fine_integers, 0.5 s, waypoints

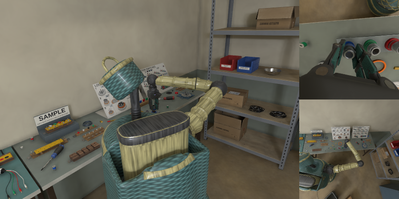R 623 -361 66, -1 0 -100, 0 100 0, 31. Base. Camera -663 253 735, 84 -38 -39, -43 -90 -6
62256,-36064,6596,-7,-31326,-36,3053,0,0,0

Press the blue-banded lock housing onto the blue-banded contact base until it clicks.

62887,-35973,5765,138,-31326,22,1982,-5,1,-1
